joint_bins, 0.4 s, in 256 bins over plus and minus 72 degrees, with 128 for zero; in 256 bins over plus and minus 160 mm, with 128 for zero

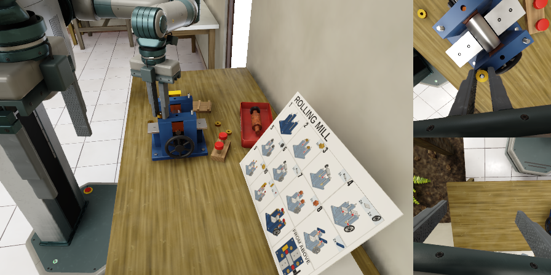R joints 11 110 6 125 -64 93 -145, 368 -477 1139, 0 0 -100, 0 100 0, 128. L joints 87 3 -83 109 89 -97 -6, 443 -105 978, 0 0 -100, 93 -37 0, 22. Torso joints 701. Base. Camera 593 -789 1424, -1 79 -62, 100 2 0

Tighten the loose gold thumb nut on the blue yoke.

128 128 128 128 128 128 128 255 128 128 128 128 128 128 127 65 128 128 128 128
